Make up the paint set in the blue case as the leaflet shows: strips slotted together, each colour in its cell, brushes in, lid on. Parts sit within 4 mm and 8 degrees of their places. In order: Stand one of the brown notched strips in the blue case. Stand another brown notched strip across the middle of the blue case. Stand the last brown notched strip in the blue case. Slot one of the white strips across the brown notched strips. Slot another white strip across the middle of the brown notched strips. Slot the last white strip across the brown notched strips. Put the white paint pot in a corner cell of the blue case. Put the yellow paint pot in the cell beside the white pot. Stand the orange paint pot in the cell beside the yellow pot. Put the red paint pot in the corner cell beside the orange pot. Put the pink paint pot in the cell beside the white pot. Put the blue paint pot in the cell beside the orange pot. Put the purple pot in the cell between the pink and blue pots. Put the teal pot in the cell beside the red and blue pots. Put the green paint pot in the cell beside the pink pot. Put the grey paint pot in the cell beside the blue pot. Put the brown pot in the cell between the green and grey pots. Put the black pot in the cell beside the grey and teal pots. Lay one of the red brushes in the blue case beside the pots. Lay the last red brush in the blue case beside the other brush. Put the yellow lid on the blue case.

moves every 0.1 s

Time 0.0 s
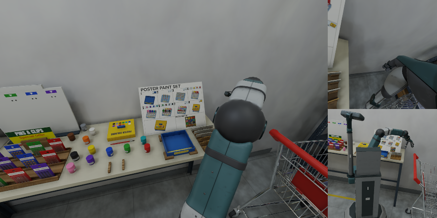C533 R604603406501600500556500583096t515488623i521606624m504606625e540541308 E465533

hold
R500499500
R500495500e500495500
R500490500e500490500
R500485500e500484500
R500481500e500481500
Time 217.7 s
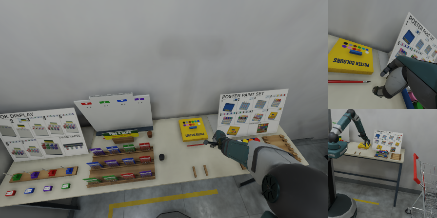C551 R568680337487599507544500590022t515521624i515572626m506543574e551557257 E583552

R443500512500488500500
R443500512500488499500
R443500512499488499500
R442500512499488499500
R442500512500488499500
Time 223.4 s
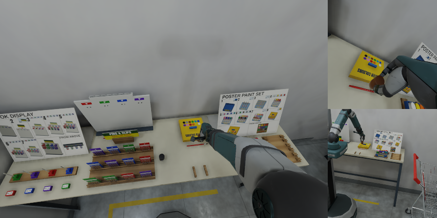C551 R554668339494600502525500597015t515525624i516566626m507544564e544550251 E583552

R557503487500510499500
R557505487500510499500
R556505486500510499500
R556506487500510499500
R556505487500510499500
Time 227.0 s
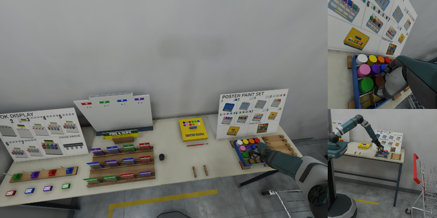C551 R627688322496600503566500575023t515520624i515572626m507544567e579568251 E583552

R499490500t500501500m500500506
R495481500500499500500m500500505
R479479500500496499500
R462483499499492498500
R449490499499489498500
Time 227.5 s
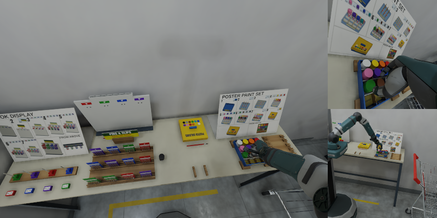C551 R619681322497600503561500579022t515521624i515573626m507543574e573561249 E583552

R444496499498488498500
R442500499498488499500
R441501499499488499500
R441501499499488499500
R441500500499487499500
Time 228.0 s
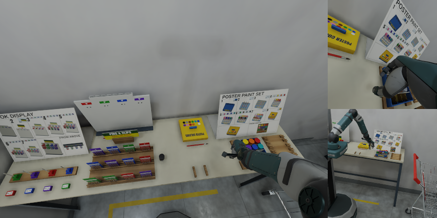C551 R591680321500600500543500590022t515521624i515573626m507544574e561553250 E583552

R441500500499487499500
R440500500500488500500
R440500499500488500500
R440500499500487500500
R440500499500487500500
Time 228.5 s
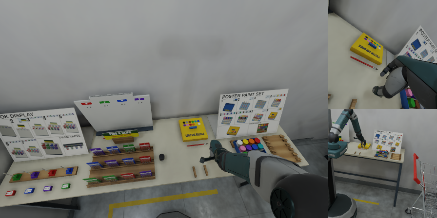C551 R561680320502600500521499598022t515521624i515573626m507544574e548550251 E583552

R440501499499487500500
R440500499499487500500
R440500499500487501500
R440500498500488501500
R440500498500487501500
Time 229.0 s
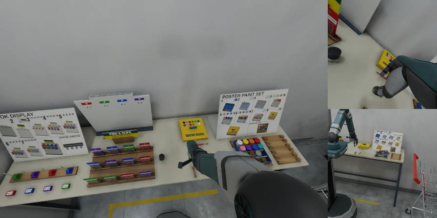C551 R532680320502600500498500600022t515521624i515573626m507544574e534549251 E583552

R440500499500487500500
R441500499500487500500
R443500498500488501500
R448500498500489501500
R459500498500492500500
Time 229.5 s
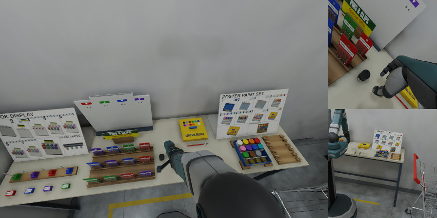C551 R504680320503600500477500597022t515521624i515573626m507544574e522550251 E583552

R471500498500494500500
R484500499
hold
hold
hold
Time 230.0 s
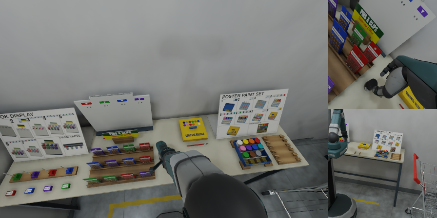C551 R496681319502600500471500596022t515521624i515573626m507544574e518551251 E583552

R500506500t500498500i500502499
R500512500
R500516500i500501500
R500517500
R500515500
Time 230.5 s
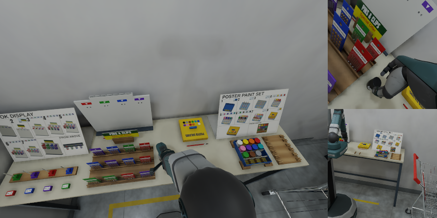C551 R496686319502600500471500596024t515520624i515574625m507544574e517555255 E583552

R500511500
R500506500
hold
hold
hold
Rt500505500i500494500
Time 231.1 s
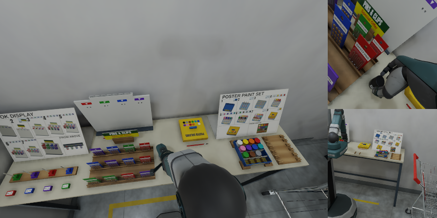C551 R496690319502600500471500596024t515520624i515574626m507544574e517557257 E583552

hold
Rt500505500i500494500
Rt500504500i500494500
Rt500499500i500498500
Rt501505499i501494498
